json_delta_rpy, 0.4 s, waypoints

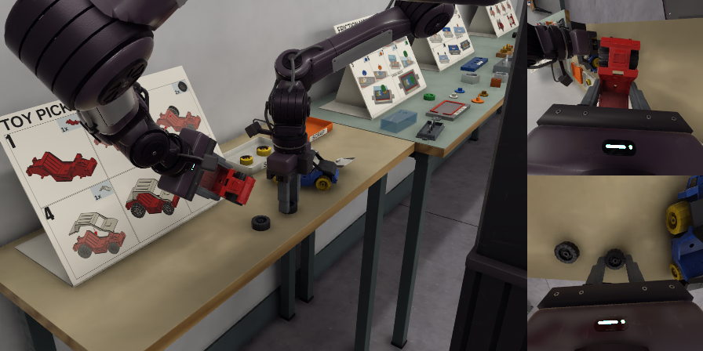R 341 -71 20, 0 0 -100, 17 -98 0, 37. L 390 81 116, 0 -77 -64, -1 64 -77, 49. Base. Camera -191 672 536, 56 -70 -45, -78 -62 -2

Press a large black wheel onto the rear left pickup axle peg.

{"right": {"position": {"x": 7.8, "y": 6.2, "z": 50.0}, "rotation": {"roll": 0.0, "pitch": -0.2, "yaw": 0.1}, "grip": 0.18}, "left": {"position": {"x": 0.0, "y": -0.1, "z": 0.1}, "grip": 0.30}, "base": {"forward": 0.0, "left": -0.2, "turn_left": 0.0}}
